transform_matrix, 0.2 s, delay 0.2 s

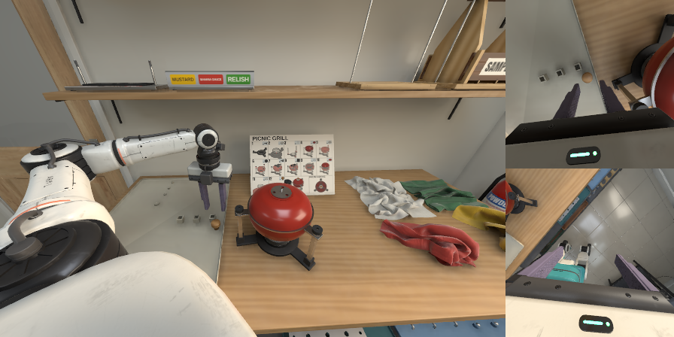R 336 -161 1258, 0 0 -100, 0 -100 0, 128. L 318 504 972, -1 0 -100, 68 -73 -1, 49. Base. Head 50 30. Camera 128 69 1388, 56 66 -50, 77 -64 0
right matrix: 1.000 0.000 0.000 0.336 0.000 -1.000 0.000 -0.161 0.000 0.000 -1.000 1.258; gripper: 0.128
left matrix: 0.734 0.679 -0.007 0.318 0.679 -0.734 0.001 0.504 -0.004 -0.005 -1.000 0.972; gripper: 0.049
base: 0.000 0.000 0.000
head: 0.873 0.522

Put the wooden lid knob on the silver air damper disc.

left matrix: 0.566 0.824 -0.001 0.312 0.824 -0.566 0.004 0.511 0.003 -0.003 -1.000 0.922
